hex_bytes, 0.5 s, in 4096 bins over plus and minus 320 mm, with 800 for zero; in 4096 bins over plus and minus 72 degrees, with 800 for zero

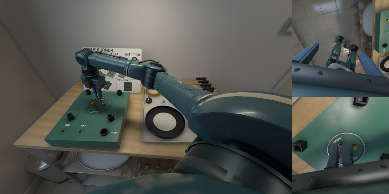R -255 375 460, -1 100 0, 92 1 -40, 10. L -373 124 -38, 0 100 0, 49 0 87, 110. Base. Head -41 40. Camera 1334, 0 64 77, 100 0 0

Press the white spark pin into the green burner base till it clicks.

7FE80185D800800800FFF800800800800800800000800800800800800
